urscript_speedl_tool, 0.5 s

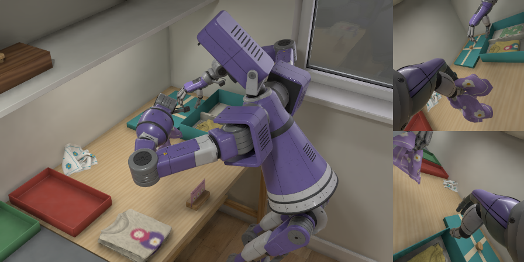R -36 1090 1846, -21 98 -3, -96 -21 -17, 48, tips 15 15 124, 21 78 125, 4 78 126, -12 79 121. L -136 1045 1572, -2 100 7, 31 7 -95, 0, tips 16 -39 125, 22 -51 126, 8 -49 126, -13 -47 122. Base. Camera 1281, 0 55 83, 100 0 0

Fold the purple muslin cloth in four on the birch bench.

speedl(in_tool([0.000, 0.000, 0.000, 0.00, 0.00, 0.00]), a=5) # right
rq_move(127) # right
set_thumb([0.000, 0.000, 0.000]) # right
set_index([0.000, 0.000, 0.000]) # right
set_middle([0.000, 0.000, 0.000]) # right
set_ring([0.000, 0.000, 0.000]) # right
speedl(in_tool([0.016, 0.012, 0.051, -0.04, 0.03, 0.18]), a=5) # left
rq_move(255) # left
set_thumb([0.000, 0.000, 0.000]) # left
set_index([0.000, 0.000, 0.000]) # left
set_middle([0.000, 0.000, 0.000]) # left
set_ring([0.000, 0.000, 0.000]) # left
set_base([0.000, 0.000, 0.000])
